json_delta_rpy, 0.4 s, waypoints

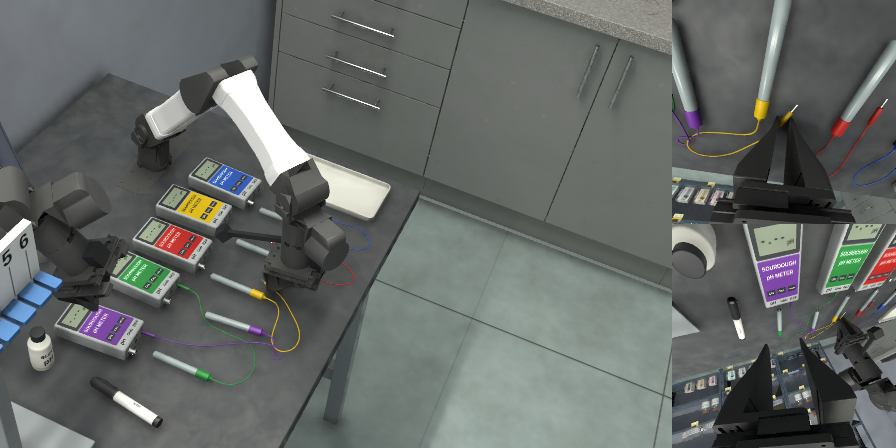R 236 -147 146, 47 27 -84, -19 96 20, 40. L 420 111 13, 4 1 -100, -7 100 1, 15. Camera 802 -850 1215, -20 68 -71, 91 39 12

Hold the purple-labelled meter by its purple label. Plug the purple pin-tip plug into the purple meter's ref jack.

{"right": {"position": {"x": -0.4, "y": -0.1, "z": -0.8}, "rotation": {"roll": -0.2, "pitch": 0.2, "yaw": 0.1}}, "left": {"position": {"x": -5.6, "y": 4.9, "z": 5.8}, "rotation": {"roll": 0.7, "pitch": 1.5, "yaw": -0.6}}}
